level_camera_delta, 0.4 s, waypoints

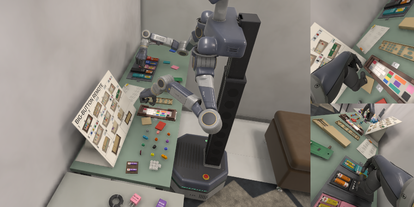R -64 850 1459, -2 100 -7, -21 -8 -98, 0, tips 18 35 106, 19 55 108, 6 44 65, -10 42 58, -22 41 52. L -16 822 996, 0 100 0, 83 0 -56, 4, tips 17 -33 106, 18 -61 108, 7 -43 74, -10 -40 66, -22 -39 59. Base. Camera 915, 2 63 77, 100 -3 0

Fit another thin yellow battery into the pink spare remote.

R546514578498498499500t501505498i501496498m500500501r500500500l501499500 L501500500500500500501t500500500i499500500m500501500r500500500l501500499 B500500500
